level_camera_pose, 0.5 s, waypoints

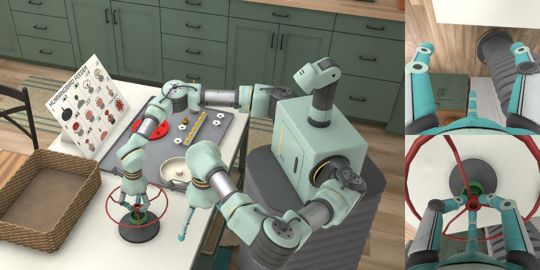R -217 1250 1156, -1 100 -1, 91 1 41, 25, tips 0 -19 146, 18 11 146, -19 11 146. L 12 1038 907, 0 100 0, -28 0 96, 142, tips 0 82 147, 71 -41 147, -71 -41 147. Base. Camera 1362, 1 63 78, 100 -1 0
R446813539499600499591501541025t500500500i500500500m500500500 L503759477500600500472500596142t500500500i500500500m500500500 B500500500

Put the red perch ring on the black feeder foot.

R446818539499600499591501541010t500510496i487494494m513492494
